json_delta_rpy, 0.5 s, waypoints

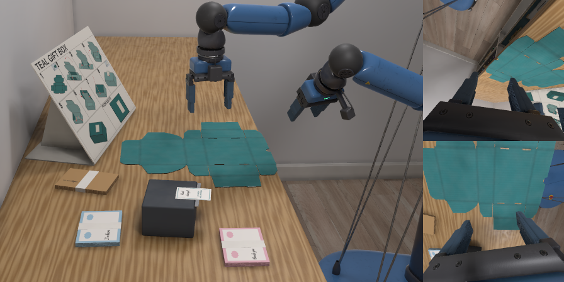R 674 -96 970, -2 -1 -100, -100 6 2, 88. L 457 7 965, 2 -62 -78, 100 7 -3, 60. Base. Camera 1196 1181 1492, -35 -84 -41, -93 37 4

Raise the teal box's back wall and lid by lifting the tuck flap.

{"right": {"position": {"x": 3.6, "y": 9.4, "z": 2.6}, "rotation": {"roll": 0.3, "pitch": -0.3, "yaw": 2.9}}, "left": {"position": {"x": -6.1, "y": -1.8, "z": -2.6}, "rotation": {"roll": -1.6, "pitch": -1.6, "yaw": -4.5}}}
